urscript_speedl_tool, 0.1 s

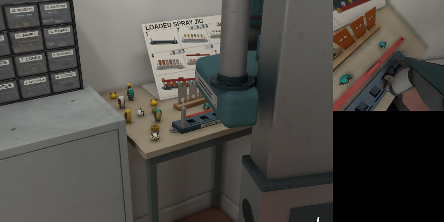R 238 508 1163, -52 80 -31, 69 60 41, 15, tips 16 42 121, 23 72 99, 5 72 105. Base. Camera 551, -1 42 91, 100 2 0

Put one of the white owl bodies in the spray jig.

speedl(in_tool([0.000, 0.000, 0.000, -0.03, 0.00, -0.03]), a=5)
rq_move(255)
set_thumb([0.000, 0.000, 0.000])
set_index([0.000, 0.000, 0.000])
set_middle([0.000, 0.000, 0.000])
set_base([0.000, 0.000, 0.00])
